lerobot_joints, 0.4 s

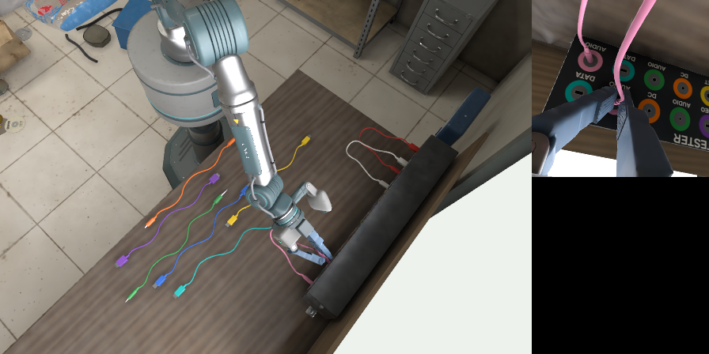R joints 35 53 95 -43 -31 25, 714 -373 102, 84 -15 -53, 18 98 1, 7. Torso joints 258. Base. Camera 657 -610 1067, -18 34 -92, 87 50 1
{"j1.pos": 35.1, "j2.pos": 53.5, "j3.pos": 94.9, "j4.pos": -42.8, "j5.pos": -31.4, "j6.pos": 25.1, "grip.pos": 8, "t1.pos": 257.6, "forward.pos": 0.0, "left.pos": 0.0, "turn_left.pos": 0.0}

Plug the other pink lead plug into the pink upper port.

{"j1.pos": 35.2, "j2.pos": 53.2, "j3.pos": 95.5, "j4.pos": -42.5, "j5.pos": -31.8, "j6.pos": 24.6, "grip.pos": 25, "t1.pos": 257.6, "forward.pos": 0.1, "left.pos": 0.0, "turn_left.pos": 0.0}
